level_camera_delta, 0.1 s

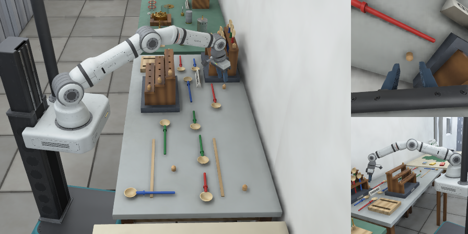R 249 1045 1728, 22 97 13, -54 0 84, 38. Base. Camera 1969, 0 60 80, 100 0 0

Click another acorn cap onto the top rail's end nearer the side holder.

R502509501 B500500500
